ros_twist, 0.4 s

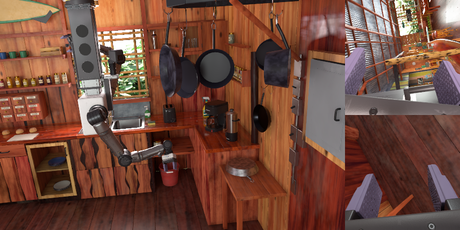R 509 -254 370, 1 -63 -77, -86 40 -33, 65. L -167 110 1278, -54 -84 -2, 32 -18 -93, 94. Base. Camera 429 -2114 1352, 6 95 -30, 99 -9 -7

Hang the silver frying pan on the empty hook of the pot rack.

right_twist: {linear: {x: 0.000, y: 0.000, z: 0.000}, angular: {x: 0.00, y: 0.00, z: 0.00}}
right_gripper: {position: 0.065}
left_twist: {linear: {x: 0.000, y: 0.000, z: 0.000}, angular: {x: 0.00, y: 0.00, z: 0.00}}
left_gripper: {position: 0.094}
cmd_vel: {linear: {x: 0.109, y: -0.001}, angular: {z: 0.100}}
